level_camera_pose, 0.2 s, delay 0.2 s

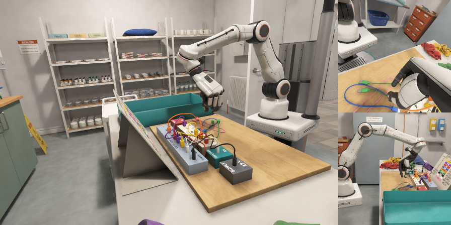R 192 262 886, -3 97 25, 76 18 -62, 6, tips 21 47 176, 22 86 178, 9 62 106, -14 57 93, -30 55 85. Base. Camera 388, -2 29 96, 100 6 0
R548565471497597525576518438006t500500500i500500500m500500500r500500500l500500500 B500500500

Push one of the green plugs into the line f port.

R550568482509588547593509464006l500500499
